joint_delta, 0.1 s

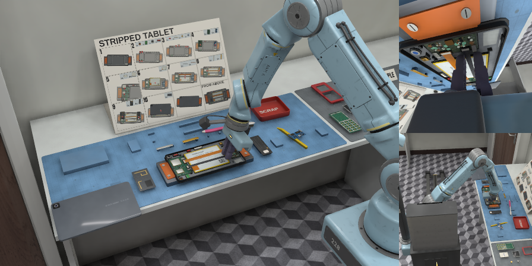R joints 71 43 1 113 36 27 64, 280 -444 32, 31 0 -95, 0 100 0, 12. Torso joints 518. Base. Camera 740 480 877, -30 -74 -60, -92 39 -2

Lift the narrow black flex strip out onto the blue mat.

R501501502502502497499495 B500500500
